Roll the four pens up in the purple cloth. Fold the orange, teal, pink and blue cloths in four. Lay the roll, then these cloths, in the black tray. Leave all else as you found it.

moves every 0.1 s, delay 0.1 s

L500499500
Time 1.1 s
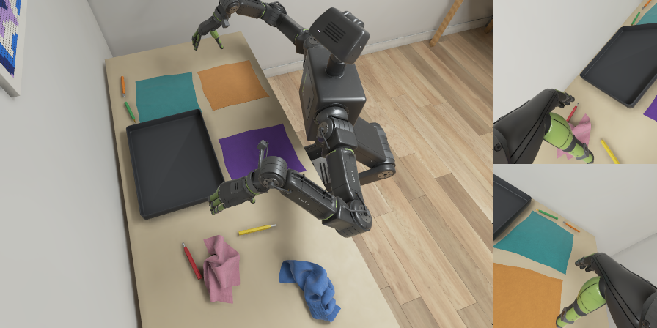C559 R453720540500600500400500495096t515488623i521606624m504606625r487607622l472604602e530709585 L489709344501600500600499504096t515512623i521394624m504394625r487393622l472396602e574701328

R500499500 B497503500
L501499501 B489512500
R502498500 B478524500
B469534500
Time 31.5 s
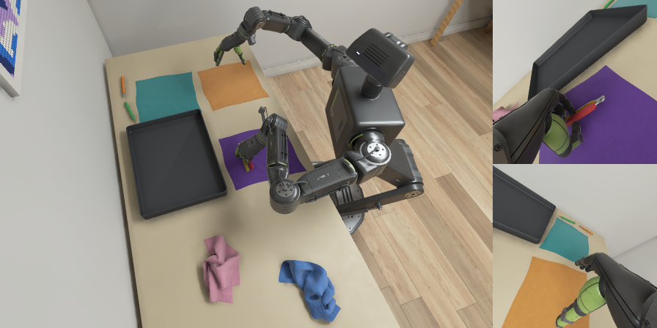C559 R479720514500600500400500495096t515488623i521606624m504606625r487607622l472604602e556709559 L500761418500600500595500531004t518467606i518440608m507455564r490458558l478459552e529709349

hold
Li499497500m500501504r500500503l501502502
Li499498501m500501507r500501504l501502503
Lm500501507l501503504
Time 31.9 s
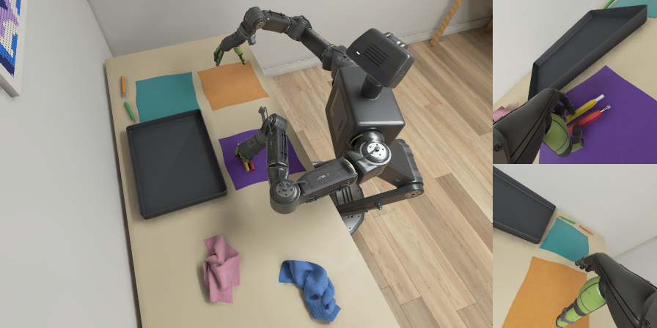C559 R479720514500600500400500495096t515488623i521606624m504606625r487607622l472604602e556709559 L500761418500600500595500531011t518472606i518436607m507456565r490459558l478459552e529709349

Lm500500506l500501505
Lr500500502
Lr500500502
Lr500500502
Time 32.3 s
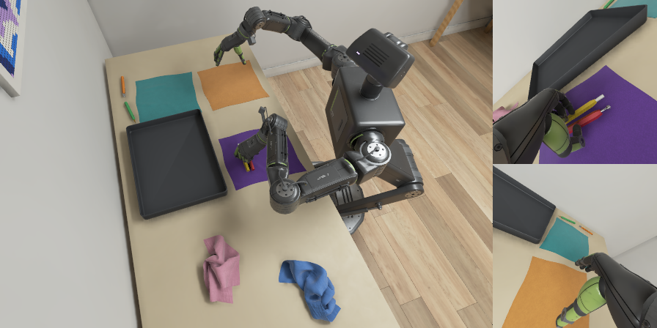C559 R479720514500600500400500495096t515488623i521606624m504606625r487607622l472604602e556709559 L500761418500600500595500531011t518472606i518435608m507457573r490460562l479461558e529709349

Lr500500502l500500501
Lr500500502
L501498499
L501494499
L501489499t500501500i500499500
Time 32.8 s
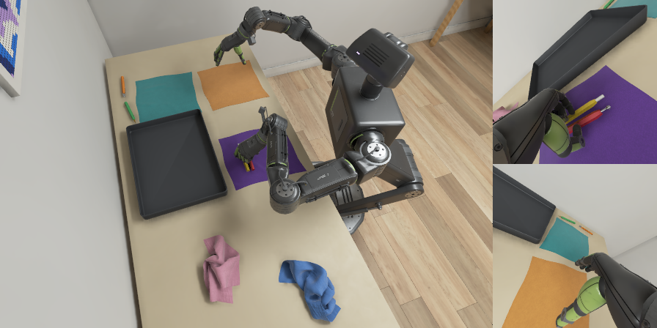C559 R479720514500600500400500495096t515488623i521606624m504606625r487607622l472604602e556709559 L500760418500600500595500531011t518472606i517434608m507456573r490460565l478461559e529709349

L501483498m500500501r500500501
L503477495t500502500i500498500
L509471485500501500500
L514468474500503500500t499502500e515475475
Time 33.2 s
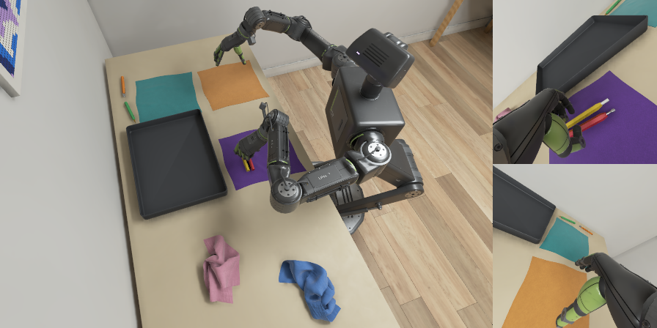C559 R479721515500600500400500495096t515488623i521606624m504606625r487607622l472604602e556709559 L501753416500600500595500531013t518473606i517433608m507456574r490460566l478461559e529706348

L518470466500504500500e523474463
L521475461500504500500i499499500
L521480459500504500500
L521482458500505500500t500501500i500498500
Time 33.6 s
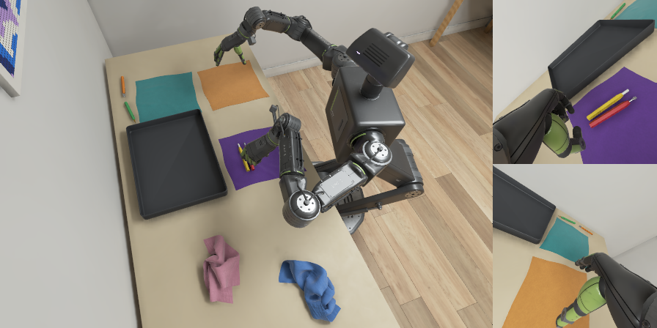C559 R479720514500600500400500495096t515488623i521606624m504606625r487607622l472604602e556709559 L508741401500600500597500526016t517475606i517432608m507456574r490460566l478461559e538697333

L522483458500505500500i500499500
L522484459499505500500
L518487466499504500500
L513491476500502500500
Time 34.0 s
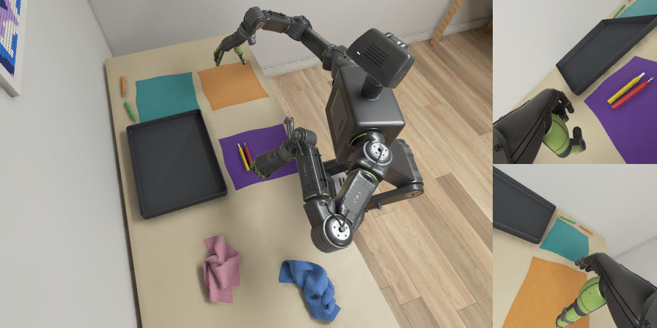C559 R479720514500600500400500495096t515488623i521606624m504606625r487607622l472604602e556709559 L517735383499600500598501519017t517476606i517431608m507456574r490460566l478461559e557697315

L507495488
L502498496
hold
hold
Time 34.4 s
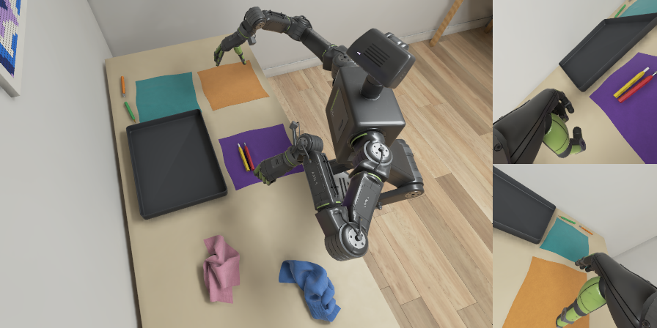C559 R479720514500600500400500495096t515488623i521606624m504606625r487607622l472604602e556709559 L520733379499600500598501517017t517476606i517431608m507456574r490460566l478461559e566697310

hold
hold
B500498502
B500493509
B499486518
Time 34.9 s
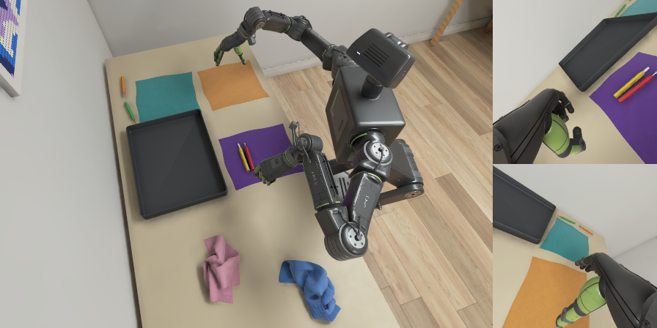C559 R479720514500600500400500495096t515488623i521606624m504606625r487607622l472604602e556709559 L520733379500600500598500518017t517476606i517431608m507456574r490460566l478461559e566697310

B498478528
B497471538
B497465547
B497459554
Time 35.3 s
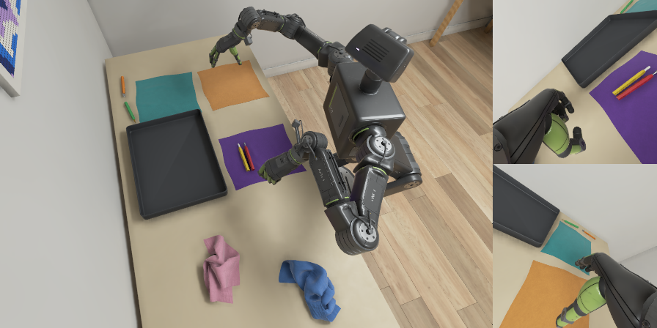C559 R472720512500600500401500485096t515488623i521606624m504606625r487607622l472604602e542709565 L526733381500600500596500527017t517476606i517431608m507456574r490460566l478461559e581697319

L500499501500501500500 B497454560
B497450567
B498446573
B498442576
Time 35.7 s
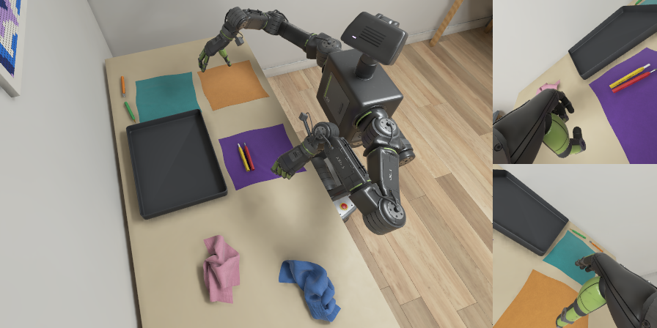C559 R462720506500600500405500469096t515488623i521606624m504606625r487607622l472604602e524709570 L536733386500600500591500542017t517476606i517431608m507456574r490460566l478461559e599697332

B497440578
B497439580
B498439581
B498440580
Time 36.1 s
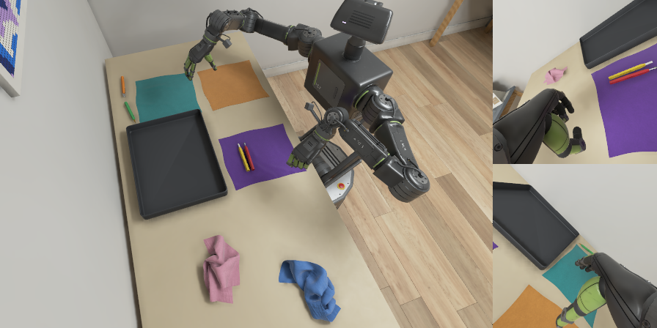C559 R448720496500600500415500447096t515488623i521606624m504606625r487607622l472604602e494709572 L549733396500600500578500562017t517476606i517431608m507456574r490460566l478461559e623697358

B498442578
B497444575
B497447570
B497451564
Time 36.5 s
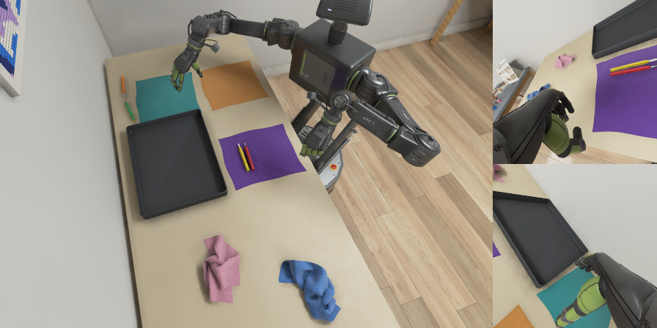C559 R436720480500600500432500427096t515488623i521606624m504606625r487607622l472604602e458709564 L559733411500600500559500580017t517476606i517431608m507456574r490460566l478461559e642697397

B498456558
B498462550
B498468542
B498475534
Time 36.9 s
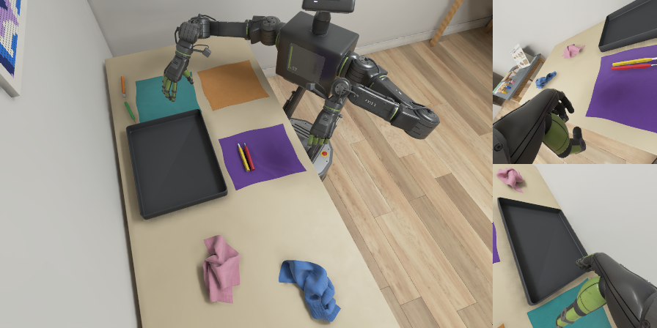C559 R431720469500600500445500417096t515488623i521606624m504606625r487607622l472604602e439709556 L564733421500600500545500589017t517476606i517431608m507456574r490460566l478461559e648697420

B498482525
B498489515
hold
hold
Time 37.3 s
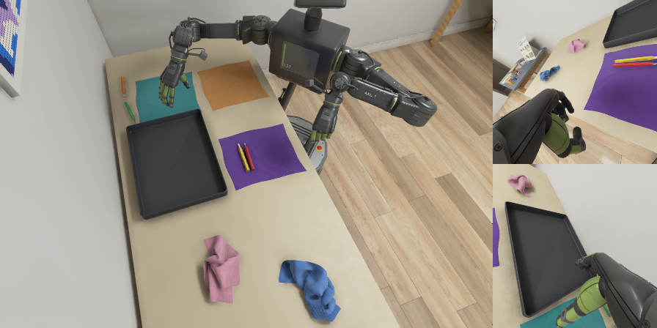C559 R430720464500600500451500413096t515488623i521606624m504606625r487607622l472604602e434709553 L565733425500600500539500592017t517476606i517431608m507456574r490460566l478461559e649698427

hold
hold
hold
hold
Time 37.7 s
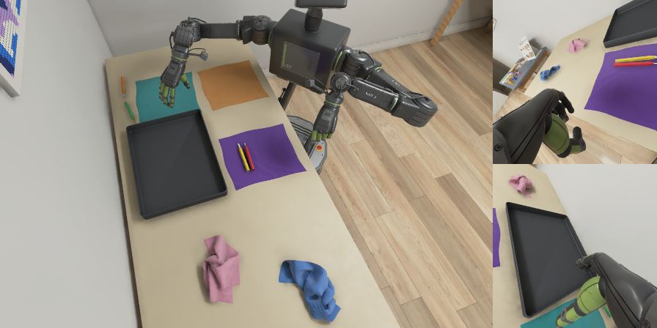C559 R430720464500600500450500413096t515488623i521606624m504606625r487607622l472604602e434709553 L566733425500600500539500592017t517476606i517431608m507456574r490460566l478461559e649697427

hold
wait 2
Ri499500500m500491500r500498500
Ri497500500m500470494r500475500l501490505
Ri495500500m501447474r501445484l504460505
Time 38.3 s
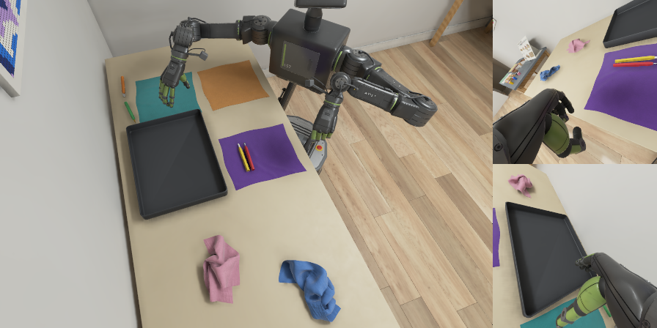C559 R430720464500600500450500413096t515488623i521606624m504605625r487606622l472604602e434709553 L565733425500600500539500592017t517476606i517431608m507456574r490460566l478461559e649697427

Ri495500500m502449453r502440459l507438484
Rm502469457r502461446l506447457
Rr502487461l503475456
Rm501499492l500497472
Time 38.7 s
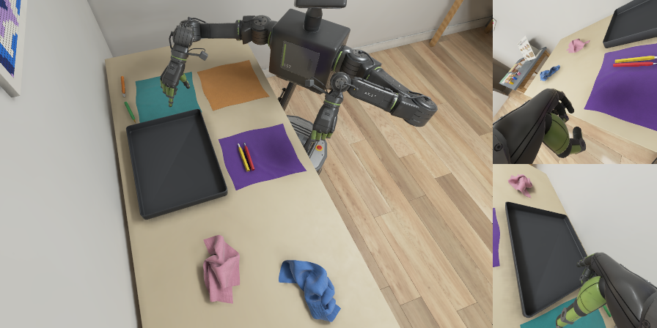C559 R430720464500600500450500413072t515488623i516605624m506545583r489541584l478542589e434709553 L565733425500600500539500592017t517476606i517431608m507456574r490460566l478461559e649697427

Rm500500497r500500496l500500493
Rm500500499l501500498
Rr500500499l501500498
hold
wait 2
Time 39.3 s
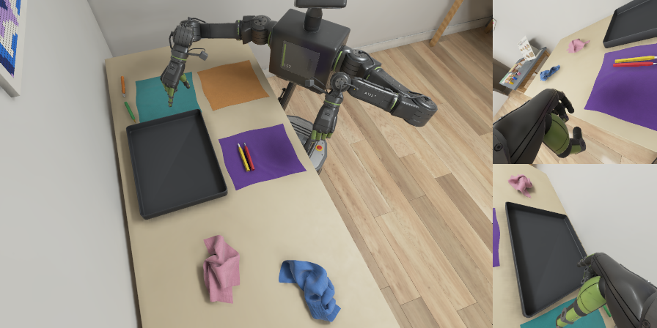C559 R430720464500600500450500413072t515488623i515605624m506544574r490540566l479539560e434709553 L565733425500600500539500592017t517476606i517431608m507456574r490460566l478461559e649697427

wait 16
R499499501t500501500i500497501
R491501504500502500500t500505502i500494502
R481504508500505500500t500510501i500490501
R469508512500508500500i500492501
R459511515500510500500t500510500i500491499
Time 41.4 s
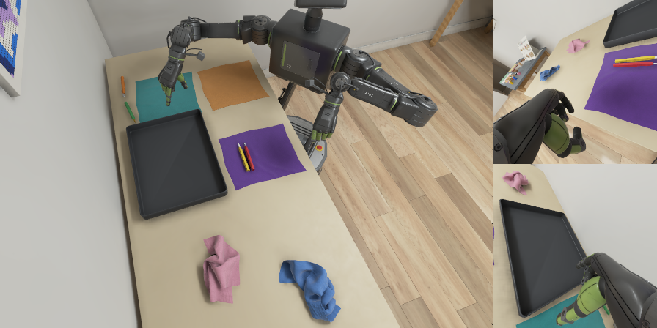C559 R426721466500600500447500415064t515492624i515599626m506544574r490540566l479539560e434709555 L565733425500600500539500592017t517476606i517431608m507456574r490460566l478461559e649697427

R456514515500510500500t500507499i500495500
R455516514500510501500t500506499i500493496
R456517513500510501500t500506494i500494493
R457518512500510501500t500508490i500491486
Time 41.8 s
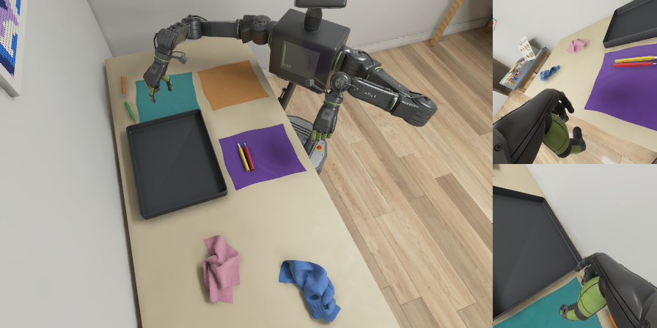C559 R407728472501600500436500424048t515503624i515589625m506544574r490540566l479539560e434710560 L565733425500600500539500592017t517476606i517431608m507456574r490460566l478461559e649697427

R457519510500510501500t501511484i501491486
R457521508500510501500t501511487i501493490
R458522506499510500500t499503498i500499499
R458523505500509500500t499506499i500494498m500500497r500500498l500500498
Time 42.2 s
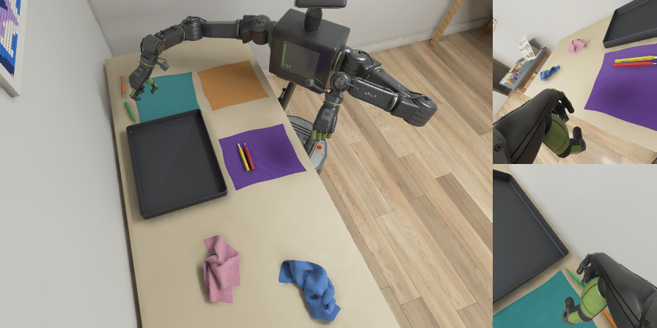C559 R385738477500600500423500436028t517517608i516577608m506544574r490540566l479539560e435713559 L565733425500600500539500592017t517476606i517431608m507456574r490460566l478461559e649697427

R459524503500509501500t500505498i500496499m500499500r499500500l500500499e499504483
R461525501500509501500t500502499i500500499m500499500r500500501e501505481
R469521501500507501500t501506496i501494497m500500499r500500499l500501499e501506481
R479516500500504501500t501502499i501495500m500501501r500500501l500500501e501504485
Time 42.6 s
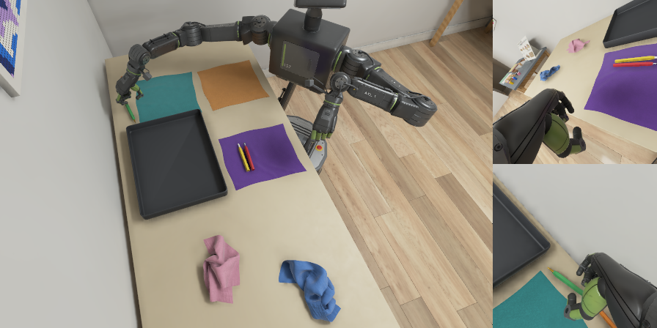C559 R368750479501600501416501446023t516521608i516574608m506543574r490540566l479539559e434715551 L565733425500600500539500592017t517476606i517431608m507456574r490460566l478461559e649697427

R490507499499502501500l500500501
Rt501502500i500498501r500500501
hold
Rt500501499i500497499
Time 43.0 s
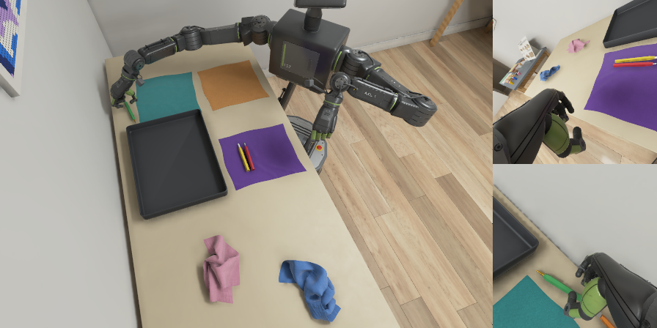C559 R363753479501600500414500449017t517524606i517569608m506544575r490540566l478539560e434716549 L565733425500600500539500592017t517476606i517431608m507456574r490460566l478461559e649697427

R501499500t500507498i501490497m500500497r500500498l501501498
Rt500501500i500498500m500500499r500500499l501500500
R502498500t501506499i501495499m500500497r500501498l500500498
R502497500t500497501i499505502m500500502r500500501l500500501
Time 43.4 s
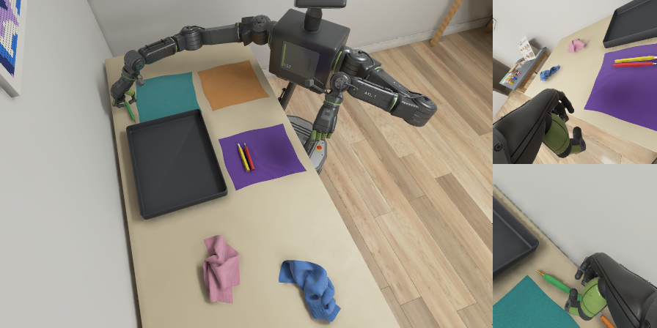C559 R363753479500600500414500449009t517529605i518562606m506544573r490540565l479539559e434716549 L565733425500600500539500592017t517476606i517431608m507456574r490460566l478461559e649697427

hold
Ri499505501m500500502
hold
hold
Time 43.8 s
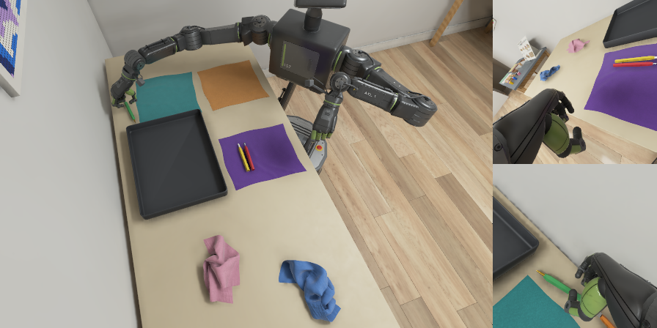C559 R363753478500600500414500449014t517527606i517567608m506544574r490540566l479539560e434716549 L565733425500600500539500592017t517476606i517431608m507456574r490460566l478461559e649697427

R501503501
R501508501
R500514502
R500518502
